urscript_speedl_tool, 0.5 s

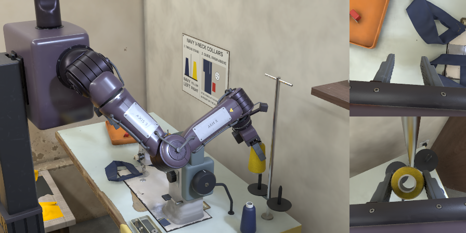R 279 711 1414, 49 87 8, 15 0 -99, 51. L -270 809 1894, 38 91 19, 47 -1 -88, 45. Base. Camera 1724, 0 38 93, 100 1 0

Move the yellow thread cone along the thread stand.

speedl(in_tool([-0.013, 0.057, -0.008, 0.33, 0.00, -0.56]), a=5) # right
rq_move(160) # right
speedl(in_tool([0.000, 0.000, 0.000, 0.00, 0.00, 0.00]), a=5) # left
rq_move(150) # left
set_base([0.000, 0.000, 0.000])
